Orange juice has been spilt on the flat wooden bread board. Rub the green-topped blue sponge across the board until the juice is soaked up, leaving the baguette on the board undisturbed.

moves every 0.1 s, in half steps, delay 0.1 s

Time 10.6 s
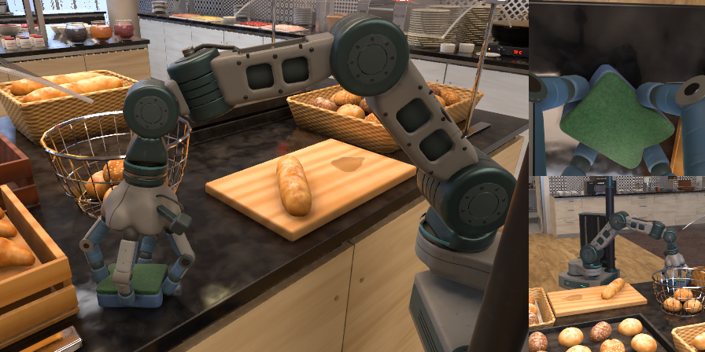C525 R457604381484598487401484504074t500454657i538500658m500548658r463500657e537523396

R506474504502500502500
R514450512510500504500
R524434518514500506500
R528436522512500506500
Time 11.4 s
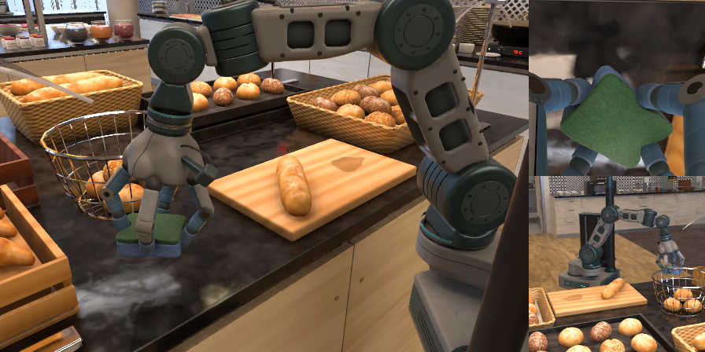C525 R466583389479598497402479503071t500456657i537500657m500546658r464500656e551513397

R530456526
R520472516502500500500
hold
hold
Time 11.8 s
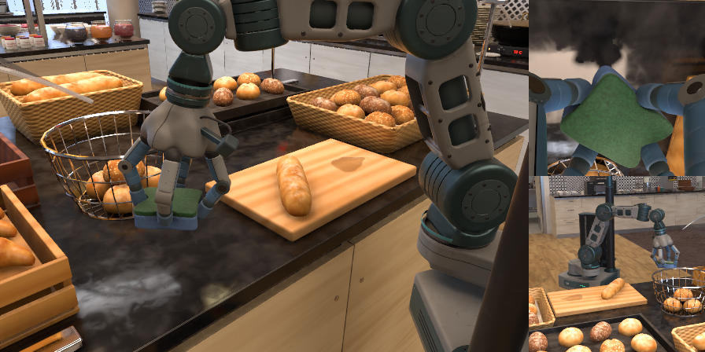C525 R470577393479598499402479502071t500456657i537500657m500546658r464500656e556511398

hold
hold
R518500524500508498500
R535500550498518498500
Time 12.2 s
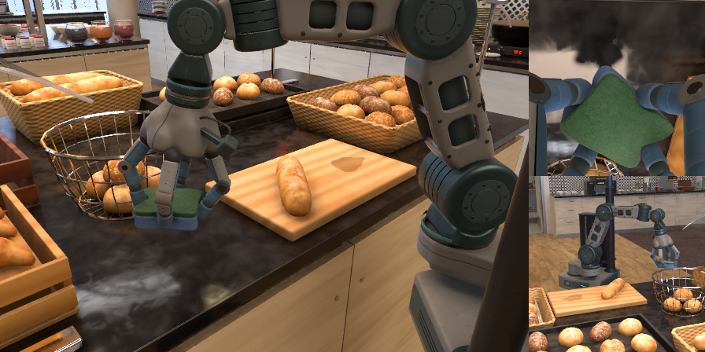C525 R471578394480598499402480504071t500456657i537500657m500546658r464500656e557511399

R553498573498526498500
R563498585498530498500
R567500589498532498500
R567500591498534498500
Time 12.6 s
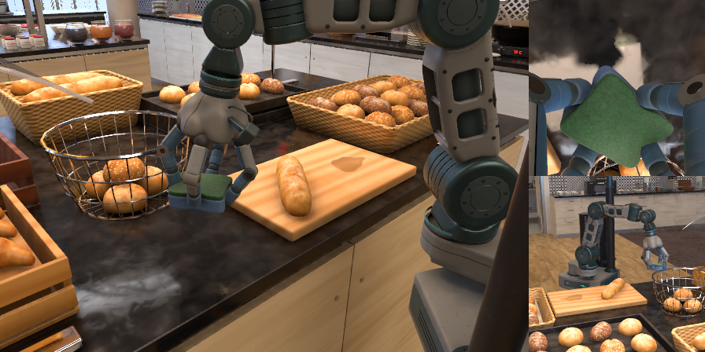C525 R485578414481598502406481528071t500456657i537500657m500546658r464500656e568508405

R567498591498534496500
R567498591498534496500
R567500593500534498500
R567500593500532498500
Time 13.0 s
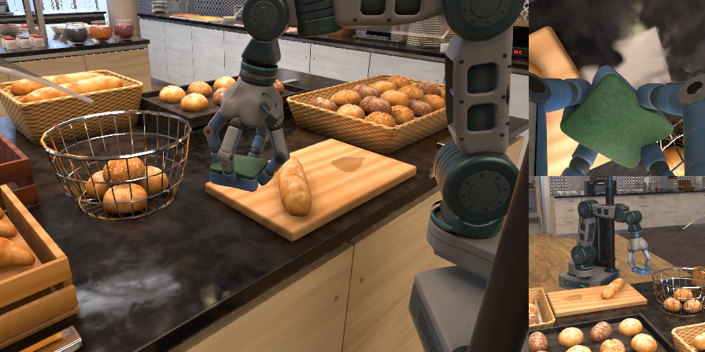C525 R500578434483598506416483551071t500456657i537500657m500546658r464500656e579507411

R567500591500532498500
R567500591500534498500
R567500591500534500500
R567500591500534500500
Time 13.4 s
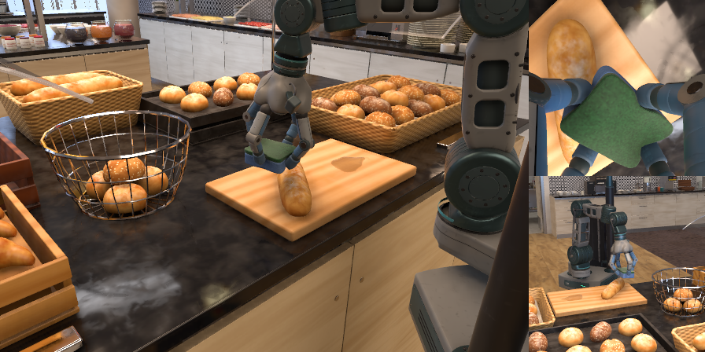C525 R512578451485598509429483568071t500456657i537500657m500546658r464500656e587506414

R567498593500534500500
R567498591500534500500
R567500591500532500500
R567502591502532500500
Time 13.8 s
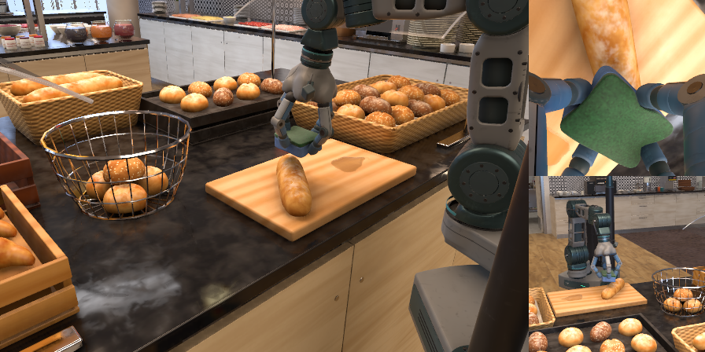C525 R529577473488599512450483585071t500456657i537500657m500546658r464500656e592506419

R565508591502534502500
R563516587500532504500
R559534581498528506500
R553554569498524506500
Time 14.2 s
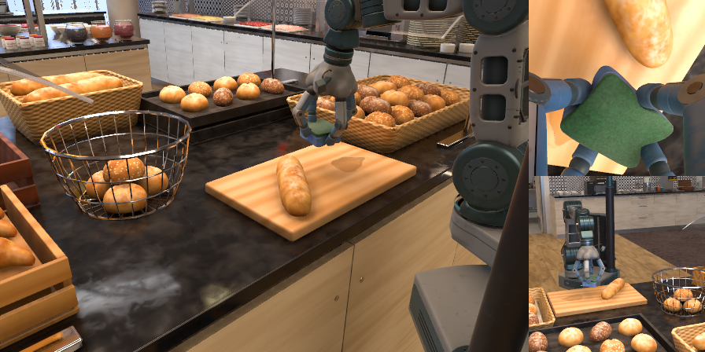C525 R540581489488598514469483593071t500456657i537500657m500546658r464500656e594507426

R535570546496516508500
R520576526496510510500
R508564510
R502544502
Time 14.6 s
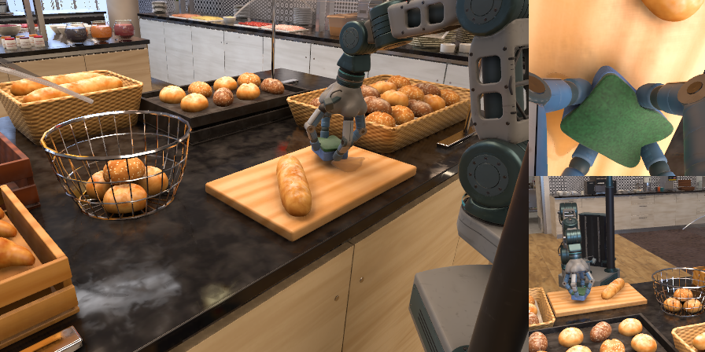C525 R546596497484598512478484596071t500456657i537500657m500546658r464500656e595509433

R498522496
hold
hold
R508506502
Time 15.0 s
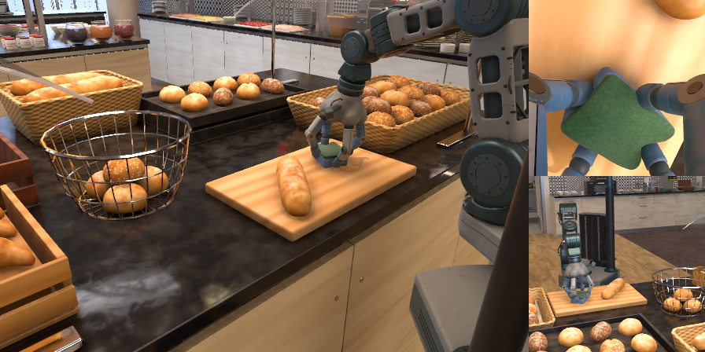C525 R546598496484598512478484596069t500458657i537500657m500546657r464500656e595509433

R520504504
R536504508
R546504511
R554504513
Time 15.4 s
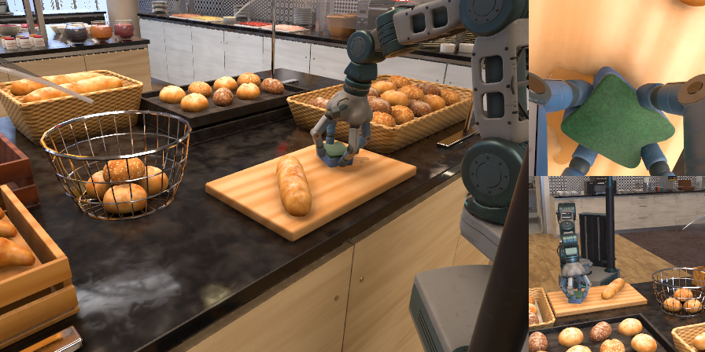C525 R553598498483598512478484596069t500458657i537500657m500546657r464500656e598509433

R558504515
R556504513
R550504511
R540504508
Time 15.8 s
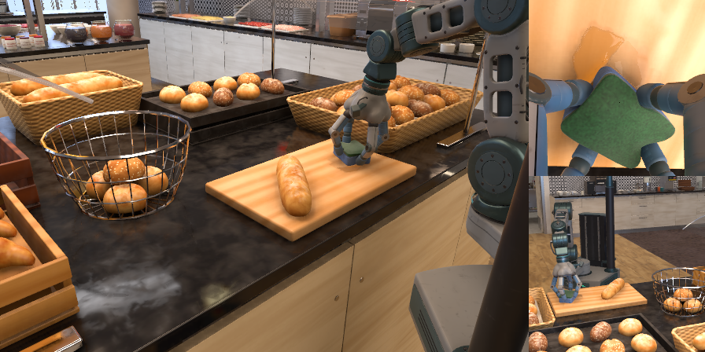C525 R562598500483598512478484596069t500458657i537500657m500546657r464500656e604508433

R532504504
R530504482
R532504460
R533504446m500492499
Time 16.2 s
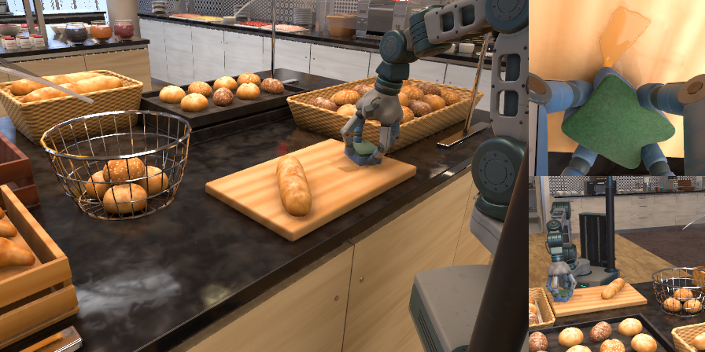C525 R570598496483598513478484596068t500459657i537500657m500546658r464500656e608507429

R527504446t500502500i495500499r504500500
R506504464
R484504480t500502500
R462504486t500503500m500491498r504500499
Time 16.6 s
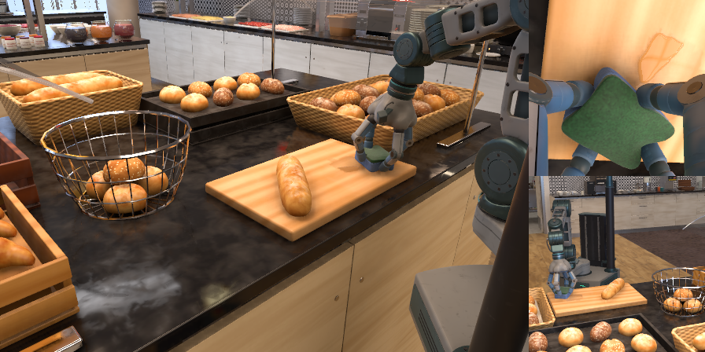C525 R571598490483598513478484596068t500459657i537500657m500546658r464500657e611506422

R446504485
R436504483i495500499
R432504483
R432504483
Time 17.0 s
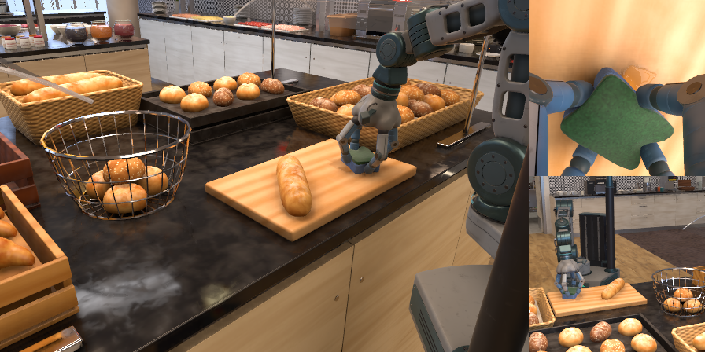C525 R560598487484598512478484596067t500459657i536500657m500545657r464500657e605506423

R438504483
R450504485
R464500490r505500499
R478480492502498500500
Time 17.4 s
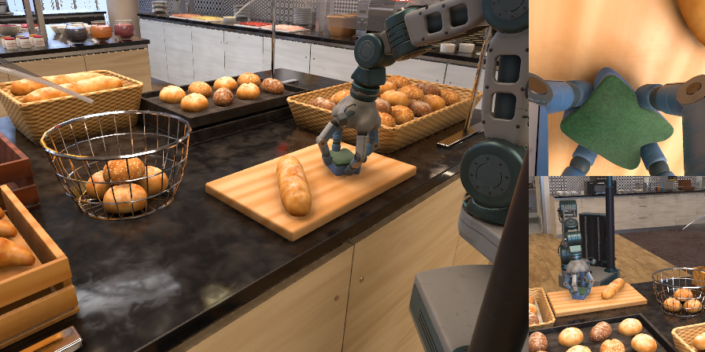C525 R549598485484598512478484596068t500458657i536500657m500545657r464500657e600506424

R486456492504498496500t500504499
R484434484504494494500m500491499
R474428472504490494500i495500499
R460436458504484494500
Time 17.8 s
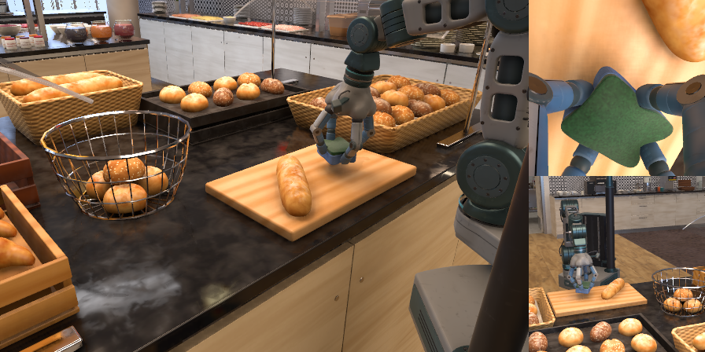C525 R546586481486598514473482595067t500458657i537500657m500544658r465500657e601506419

R451450443502480494500
R441468433502476494500
R437482429502472496500
R435492425500472496500t500505499
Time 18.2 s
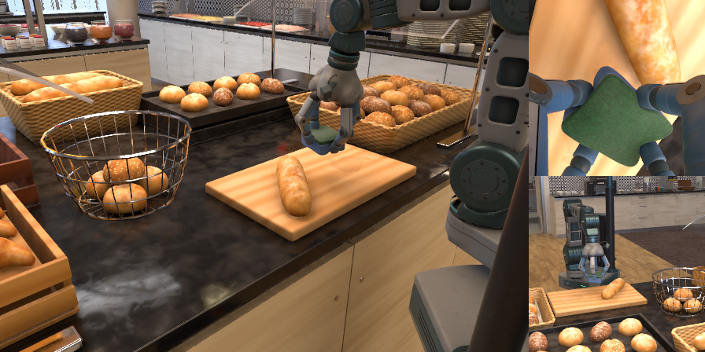C525 R534578468488598514457482588067t500458657i537500657m500544658r465500657e598506414

R433496425500472498500
R433500423500470498500
R435500423500470500500
R435500423498470500500
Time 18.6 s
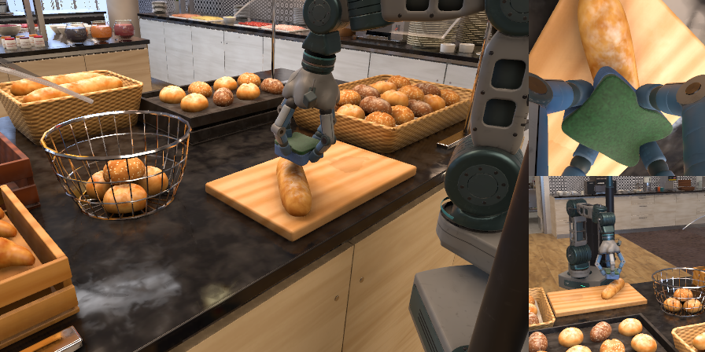C525 R519577451486598512438482577067t500458657i537500657m500544658r465500657e592506411

R433500425500472500500
R433500425500472500500
R437500427500472500500
R449500441500476500500
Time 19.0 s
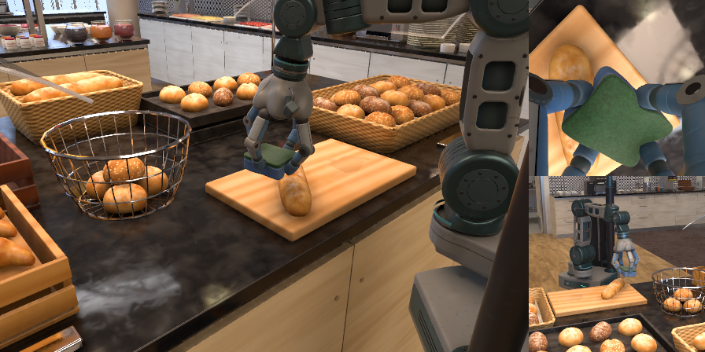C525 R505577435485598509424483562067t500458657i537500657m500544658r465500657e584506409

R462500458500484502500
R482500478500492502500
hold
R500500500
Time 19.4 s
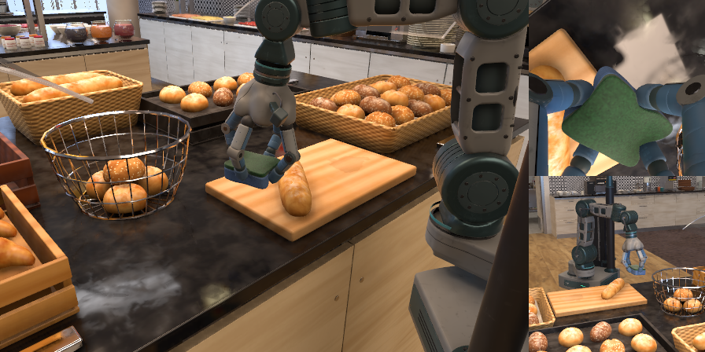C525 R500578430484598508419482556067t500458657i537500657m500544658r465500657e581506408

hold
R498500498500498500500
R484500482500492500500
R464498460500484498500
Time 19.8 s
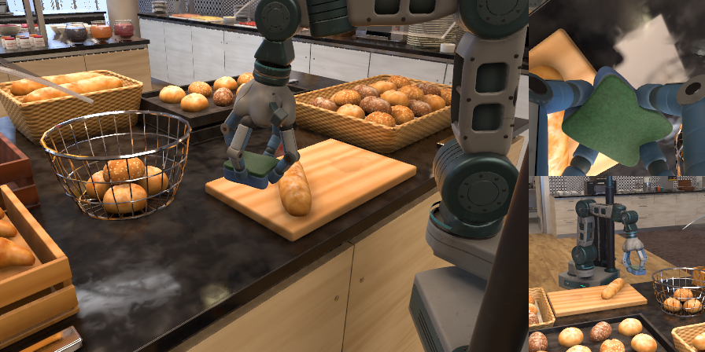C525 R499578428484598507418482554067t500458657i537500657m500544658r465500657e580506408

R445498437502476498500
R433500425502472498500
R431500421502470498500
R429502421502470498500
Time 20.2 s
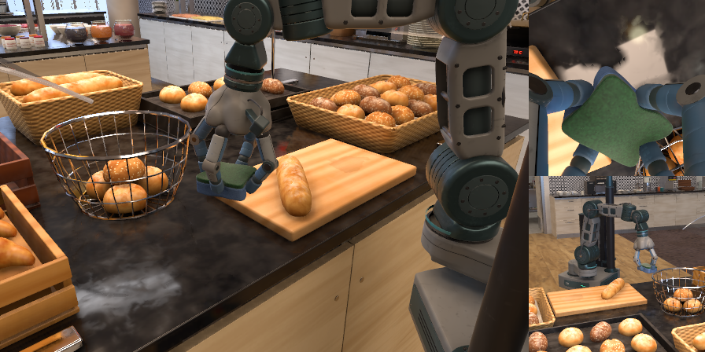C525 R486577413484599505408484537067t500458657i537500657m500544658r465500657e568508404

R429504421500470500500
R431508421498470500500
R435522425498470500500
R439538431494472502500
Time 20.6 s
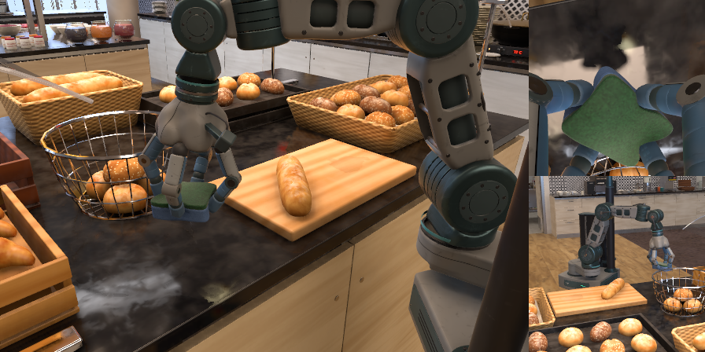C525 R469581394485599501402485513067t500458657i537500657m500544658r465500657e553512397

R449558445490478504500
R462574462486484504500
R478580478484490502500
R490576490486494502500
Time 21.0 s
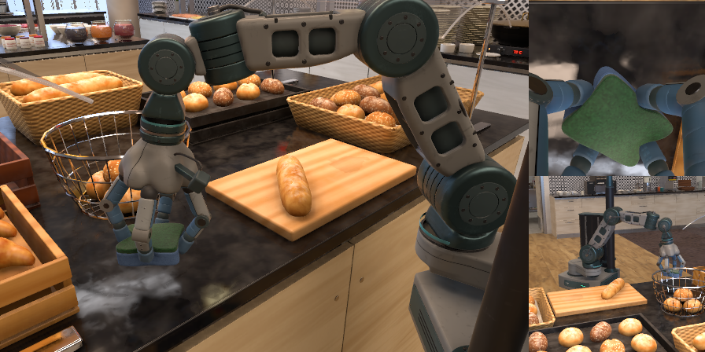C525 R462594387485598491401485504067t500458657i537500657m500544658r465500657e543518397

R500560498490498502500
R502540500
R502522502498500502500
hold
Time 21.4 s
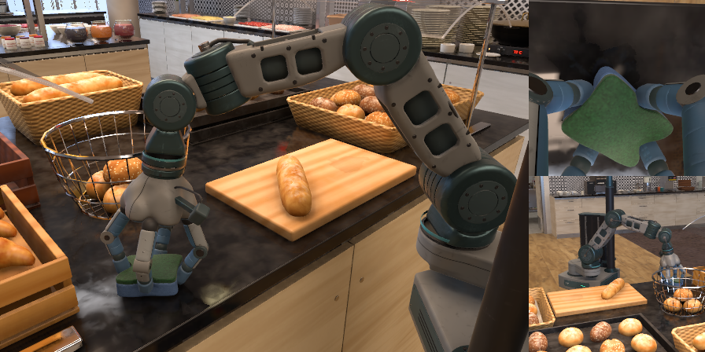C525 R462604386484598487401484503067t500458657i537500657m500544658r465500657e541520399

hold
hold
Rt500504499
Rt500498500i503500500m500499499r496500500
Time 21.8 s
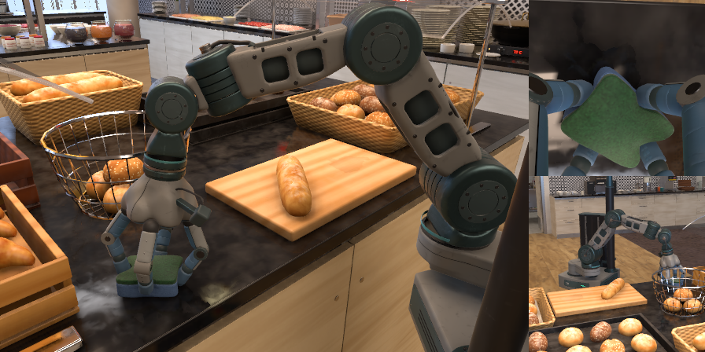C525 R462604386484598487401484503067t500458657i537500657m500544658r465500657e541520399

Rt500486501i517500501m500511500r482500501
Rt500479501i526500501m500519500r472500501
Rt500479500i524500500m500518500r475500500
Rt500481499i515500499m500514499
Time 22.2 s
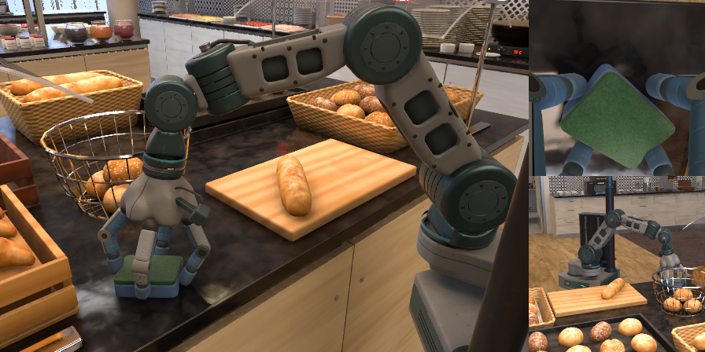C525 R462603386484598487401484503096t500445658i558500658m500560658r442500658e541520399

Rt500484499m500506499
Rt500486499m500501500
R504502500r499500500
R510486504504500502500t500491500
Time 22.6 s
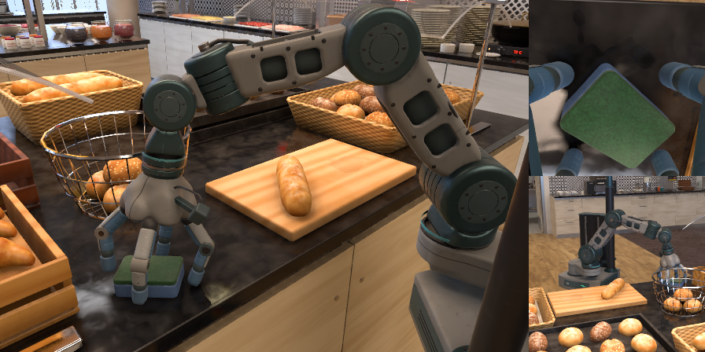C525 R462603386484598487401485503115t500431657i565500657m500566658r436500657e541520399

R516464512506500504500t500495500m500499500
R526438522510502506500t500504501
R534426530512502506500t500508501
R540422534512502504500t500508501
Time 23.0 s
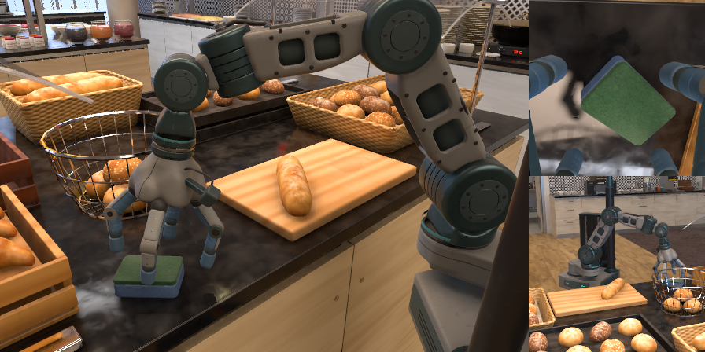C525 R468590392480598494402480503113t500432657i565500657m500565658r435500657e550514399

R544424539512502502500
R546426541t500502500
R544432541506500500500
R536446534
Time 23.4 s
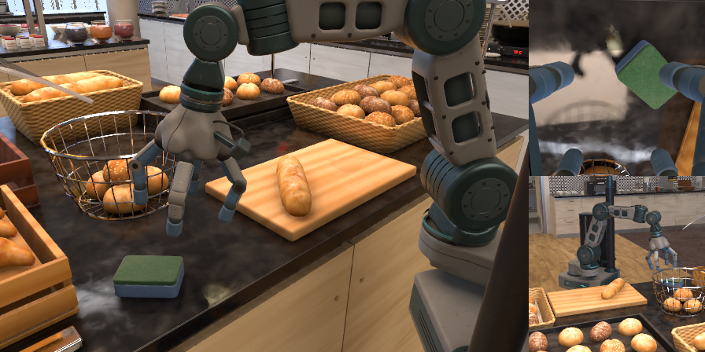C525 R476577399479598499402479502110t500435658i565500657m500565658r435500657e562509401

R526462522
R514480514
hold
hold
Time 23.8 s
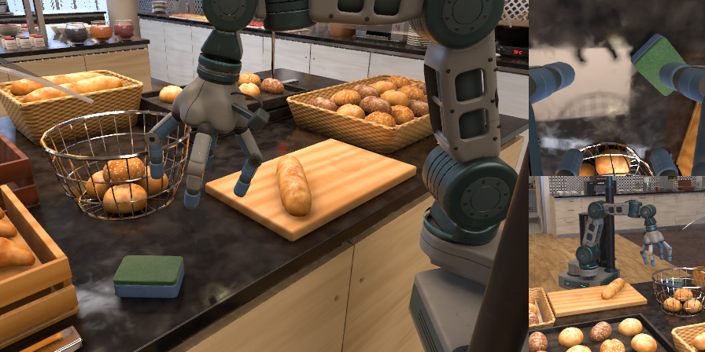C525 R479571403479598500402479502110t500436658i565500657m500565658r435500657e565509402

hold
hold
hold
hold
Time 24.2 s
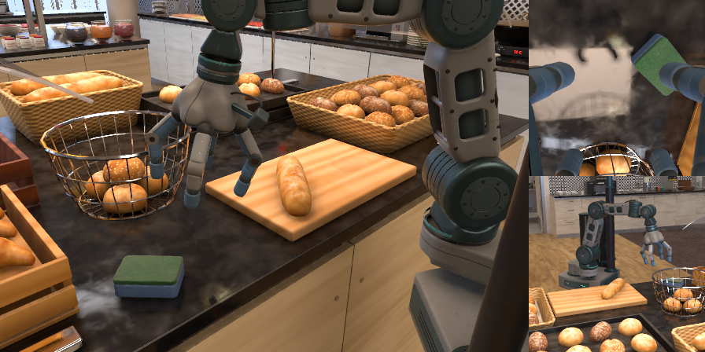C525 R479572403479598500402479502110t500436658i565500657m500565658r435500657e565509402

hold
hold
hold
hold
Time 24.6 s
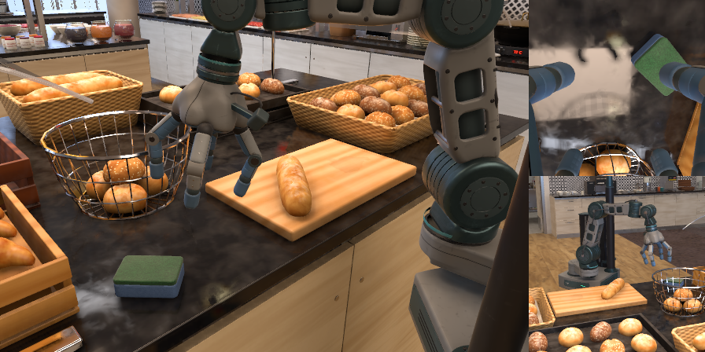C525 R479572403479598500402479502110t500436658i565500657m500565658r435500657e565509402

hold
hold
hold
hold
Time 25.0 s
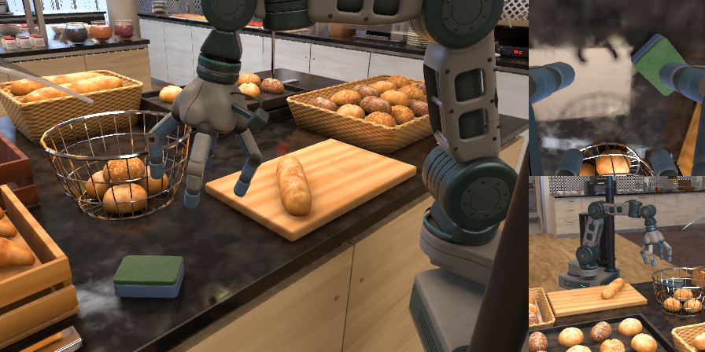C525 R479572403479598500402479502110t500436658i565500657m500565658r435500657e565509402

hold
hold
hold
hold
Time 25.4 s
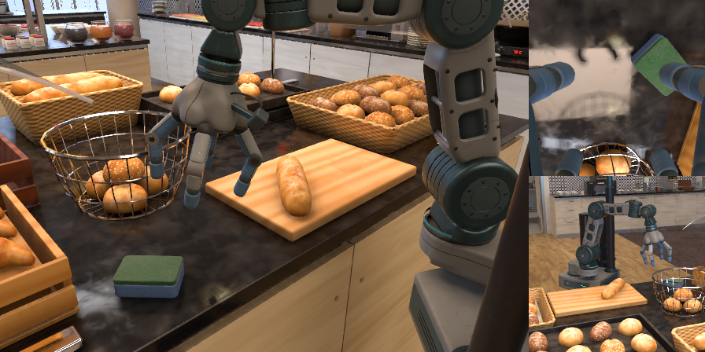C525 R479572403479598500402479502110t500436658i565500657m500565658r435500657e565509402

done
